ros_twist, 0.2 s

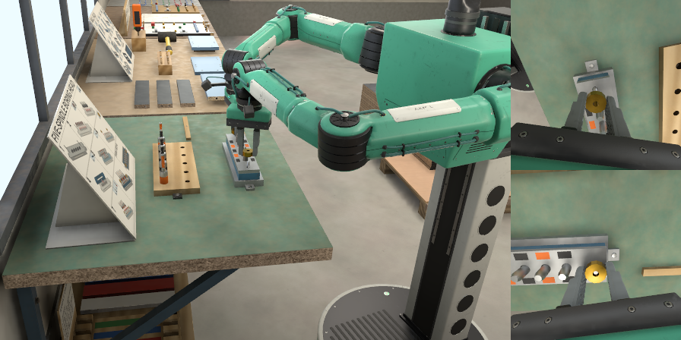R 442 -423 71, 0 0 -100, -11 -99 0, 29. L 496 -214 100, 0 1 -100, 81 -58 0, 27. Base. Camera 1015 911 675, -39 -80 -46, -91 42 4

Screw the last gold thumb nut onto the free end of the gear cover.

right_twist: {linear: {x: 0.000, y: 0.000, z: 0.000}, angular: {x: 0.00, y: 0.00, z: 0.00}}
right_gripper: {position: 0.000}
left_twist: {linear: {x: -0.005, y: 0.002, z: -0.051}, angular: {x: 0.00, y: 0.00, z: 0.00}}
left_gripper: {position: 0.017}
cmd_vel: {linear: {x: 0.000, y: 0.000}, angular: {z: 0.00}}
